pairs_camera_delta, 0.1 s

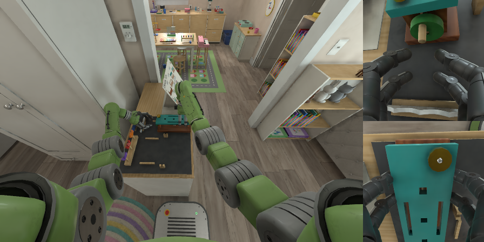R 8 -11 832, -1 62 78, -2 78 -62, 73, tips 18 -45 147, 18 44 146, -18 44 146, -18 -45 146. L -231 11 879, 70 30 65, -2 92 -40, 30, tips 19 22 147, 18 -24 147, -18 -24 147, -18 23 147. Base. Camera 750, -1 -62 -79

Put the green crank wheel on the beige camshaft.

R: position x=+0 y=+0 z=+0 rotation rx=-0.1 ry=+0.0 rz=+0.0 grip=-15 thumb thumb_x=+0 thumb_y=+30 thumb_z=-6 index index_x=+3 index_y=-47 index_z=-15 middle middle_x=+3 middle_y=-48 middle_z=-15 ring ring_x=+3 ring_y=+49 ring_z=-15 | L: position x=+1 y=+0 z=+0 grip=-9 thumb thumb_x=+0 thumb_y=-5 thumb_z=+0 index index_x=+0 index_y=+5 index_z=+0 middle middle_x=+0 middle_y=+5 middle_z=+0 ring ring_x=+0 ring_y=-5 ring_z=+0 | base forward=+0 left=+0 turn_left=+0.0
